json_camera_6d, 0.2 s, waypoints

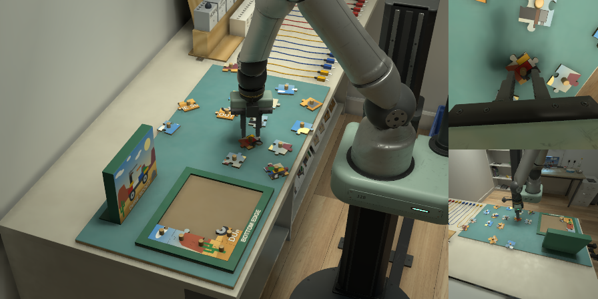R 73 -50 1788, 1 79 61, 100 -3 3, 28. Camera 1115, -1 -79 -62
{"arm": {"position": [0.073, -0.050, 1.788], "rotation": [-0.043, -0.614, 0.788, 0.999, -0.032, 0.029], "gripper": 0.028}}

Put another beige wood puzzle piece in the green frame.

{"arm": {"position": [0.073, -0.041, 1.794], "rotation": [-0.043, -0.614, 0.788, 0.999, -0.032, 0.030], "gripper": 0.028}}
